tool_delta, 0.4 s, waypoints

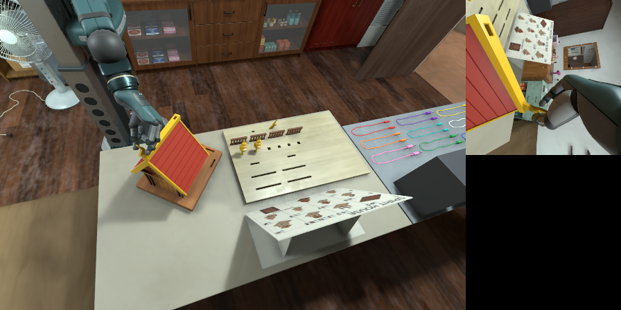R -194 455 307, -20 79 -58, 92 -5 -39, 9, tips 15 29 124, 15 64 126, 7 43 68. Base. Camera 1588, 7 84 54, 100 -8 0

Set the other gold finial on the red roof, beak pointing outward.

R491501489500500500499t500500500i500500500m500499505
